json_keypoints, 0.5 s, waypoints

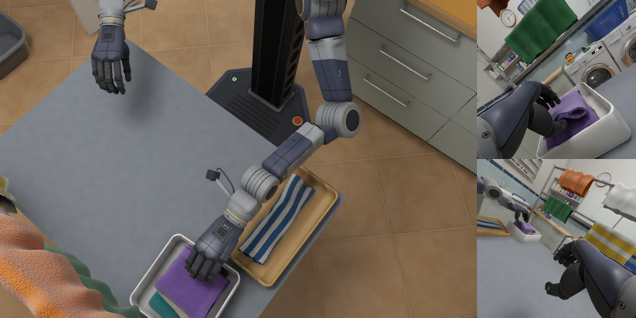R 491 -92 192, 35 38 -86, 74 45 50, 50, tips 15 15 124, 21 80 125, 4 80 125, -12 80 122, -28 82 109. L 716 339 119, 56 1 -83, -83 0 -56, 36, tips 15 -21 124, 21 -72 125, 4 -72 125, -13 -72 122, -28 -74 109. Base. Camera 766 494 1099, -30 -23 -93, -61 79 0
{"right": {"points": [448.5, -136.9, 294.3, 465.0, -107.7, 173.9, 516.7, -75.8, 209.2], "thumb": [15.1, 14.5, 124.1], "index": [21.0, 79.8, 125.4], "middle": [3.7, 79.6, 125.3], "ring": [-12.2, 79.6, 121.8], "little": [-27.7, 81.8, 109.1]}, "left": {"points": [649.3, 338.6, 218.4, 693.1, 339.6, 103.3, 739.3, 339.3, 134.3], "thumb": [15.0, -21.5, 124.5], "index": [21.2, -72.0, 125.4], "middle": [3.9, -72.4, 125.4], "ring": [-12.7, -72.1, 122.0], "little": [-28.0, -74.1, 109.2]}, "base": [0.0, 0.0, 0.000]}

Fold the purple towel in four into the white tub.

{"right": {"points": [448.8, -137.1, 294.3, 465.3, -107.8, 173.9, 516.9, -76.1, 209.1], "thumb": [14.9, 14.0, 123.8], "middle": [4.2, 79.8, 125.8], "little": [-27.7, 82.0, 109.1]}, "left": {"points": [639.3, 333.1, 242.4, 668.9, 333.4, 122.8, 718.6, 333.3, 148.1], "thumb": [15.1, -21.5, 124.5], "index": [21.3, -72.6, 124.6], "middle": [3.9, -72.3, 125.4], "ring": [-12.7, -71.7, 121.9], "little": [-27.9, -74.0, 109.1]}, "base": [-0.1, 0.2, 0.000]}
